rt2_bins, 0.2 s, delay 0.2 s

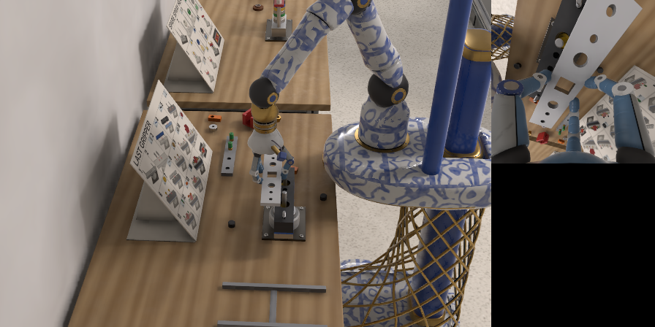R 388 247 1024, -2 0 -100, 100 0 -2, 49, tips 0 -44 147, 22 15 145, -22 15 145. Base. Camera 319 1696 2142, 7 -80 -60, -100 -7 -2

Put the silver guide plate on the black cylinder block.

0 125 128 128 128 128 128 193 128 128 128 128 128 128 128 128 128 128 128 128
